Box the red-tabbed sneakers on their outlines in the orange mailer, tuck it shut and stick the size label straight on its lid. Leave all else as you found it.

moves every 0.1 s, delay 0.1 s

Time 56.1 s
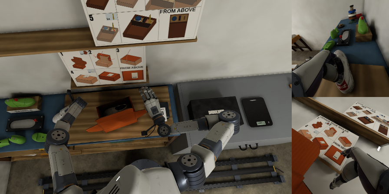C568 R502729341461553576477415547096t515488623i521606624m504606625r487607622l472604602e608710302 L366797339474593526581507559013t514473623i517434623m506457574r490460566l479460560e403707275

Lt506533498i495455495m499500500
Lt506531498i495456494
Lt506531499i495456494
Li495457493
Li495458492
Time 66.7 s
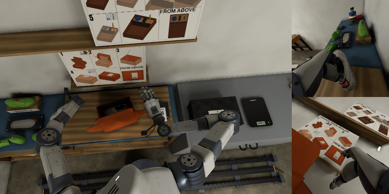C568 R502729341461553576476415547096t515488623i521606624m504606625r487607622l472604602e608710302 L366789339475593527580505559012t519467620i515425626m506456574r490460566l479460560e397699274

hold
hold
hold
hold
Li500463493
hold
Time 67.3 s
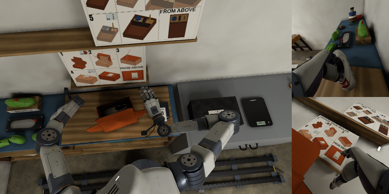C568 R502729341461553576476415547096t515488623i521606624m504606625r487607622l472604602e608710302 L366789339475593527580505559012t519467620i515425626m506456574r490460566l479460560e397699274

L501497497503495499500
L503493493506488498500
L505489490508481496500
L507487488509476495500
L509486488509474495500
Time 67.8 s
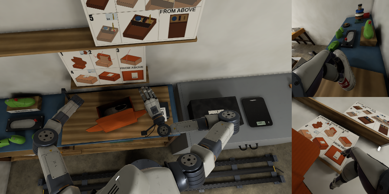C568 R502729341461553576476415547096t515488623i521606624m504606625r487607622l472604602e608710302 L368785336472591530564494577012t519467620i516425626m506456574r490460566l479460560e393697272

L511486489508474494500
L514486491507474493500
L516485491507473493500
L519485492506473493500
L520486493505473493500i499464493
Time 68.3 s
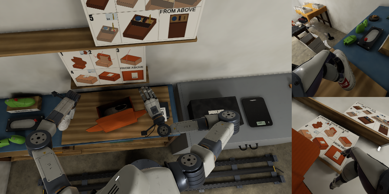C568 R502729341461553576476415547096t515488623i521606624m504606625r487607622l472604602e608710302 L374778331468590529525478594012t519467620i516425626m506456574r490460566l479460560e390693270

L522487495504473492500
L524486496503473492500
L527486497502473492500
L529487497501474492500
L531488498500473492500
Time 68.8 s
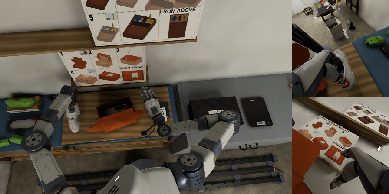C568 R502729341461553576476415547096t515488623i521606624m504606625r487607622l472604602e608710302 L389770328469593518469472591012t519467620i516425626m506456574r490460566l479460560e389693269

L532489499500473492500
L534490500499473492500
L535491500499473492500
L536492500498473493500
L536493500497473493500
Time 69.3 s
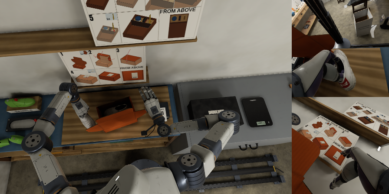C568 R502729341461553576476415547096t515488623i521606624m504606625r487607622l472604602e608710302 L405766328476597505431479569012t519467620i516425626m506456574r490460566l479460560e390694269

L537495501497473492500
L537496501496473493500
L536498500496473493500
L537500500495472493500e495506494
L535502499495473494500
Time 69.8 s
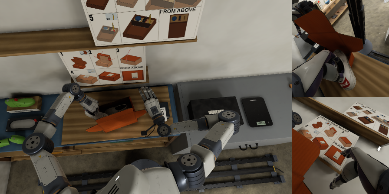C568 R502729341461553576476415547096t515488623i521606624m504606625r487607622l472604602e608710302 L424764328490599489404493529012t519467620i516425626m506456574r490460566l479460560e388698267

L534504498494473494500
L533507497494473494500
L532509496494473494500i500464493
L529511495493473494500
L526513494493474494500i500463493
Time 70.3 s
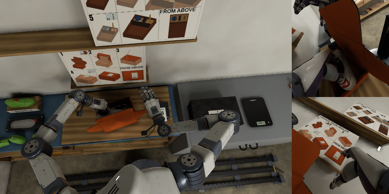C568 R502729341461553576476415547096t515488623i521606624m504606625r487607622l472604602e608710302 L443767326508597477402503481011t519467621i516426626m506456574r490460566l479460560e385703262

L520511494494479495500
L514509495496485496500
L507505497498492498500i499462493
hold
Li499461493
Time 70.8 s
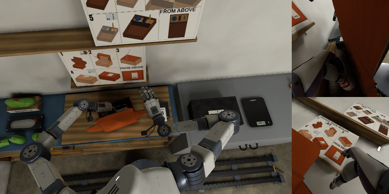C568 R502729341461553576476415547096t515488623i521606624m504606625r487607622l472604602e608710302 L451772324521594473412507454011t519467620i516426626m506456574r490460566l479460560e383706259

hold
hold
hold
hold
hold
hold
hold
hold
hold
hold
hold
hold
hold
hold
Li499461492
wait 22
Li499460492
hold
hold
hold
Li500462492
hold
hold
hold
Li500463492
hold
hold
Li499462493
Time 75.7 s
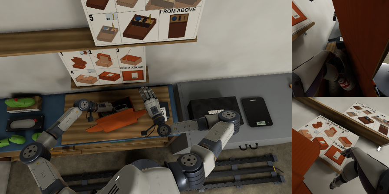C568 R502729341461553576476415547096t515488623i521606624m504606625r487607622l472604602e608710302 L451772324521594473412507454011t519467620i516425626m506456574r490460566l479460560e383706259

hold
hold
hold
Li500464492
hold
hold
Li499463493
hold
hold
hold
Li499462493
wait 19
Li500463493
hold
hold
hold
hold
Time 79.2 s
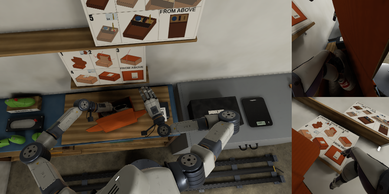C568 R502729341461553576476415547096t515488623i521606624m504606625r487607622l472604602e608710302 L451772324521594473412507454012t519467620i516425626m506456574r490460566l479460560e383706259

hold
Li499463493
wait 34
Li499464493
hold
hold
hold
L499511502498502499500
L498523504497505498500
L498530503497504498500
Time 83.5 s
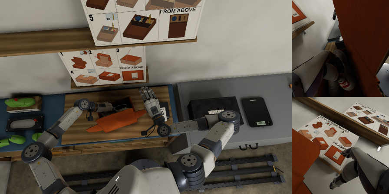C568 R502729341462553576476415547096t515488623i521606624m504606625r487607622l472604602e608710302 L450778325522593470410507457011t519467620i516425626m506456574r490460566l479460560e386709260

L499531501498502499500
L500532499i500463493
L500531498
L500526499
L500520500
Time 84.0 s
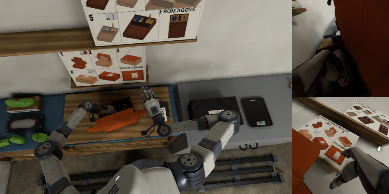C568 R502729341462553576476415547096t515488623i521606624m504606625r487607622l472604602e608710302 L450793325522592469410507458011t519467620i516425626m506456574r490460566l479460560e393717262

L501515500i499463493
L500512500
L500506500
hold
Li499462493
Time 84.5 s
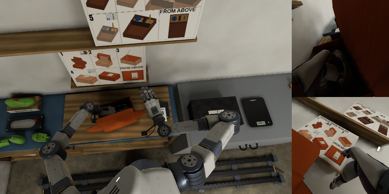C568 R502729341461553576477415547096t515488623i521606624m504606625r487607622l472604602e608710302 L451796324521593469410507458012t521467620i516425626m506456574r490460566l479460560e395719263

hold
hold
Lt496534500
hold
hold
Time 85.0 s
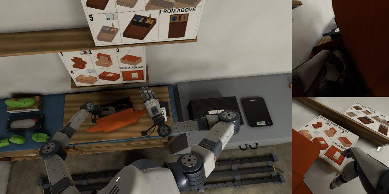C568 R502729341461553576476415547096t515488623i521606624m504606625r487607622l472604602e608710302 L451796325521593469410507458012t521467620i516424626m506456574r490460566l479460560e395719263

L498504500i499464493
Lt495534501
hold
Lt495534500
Li499465493
hold
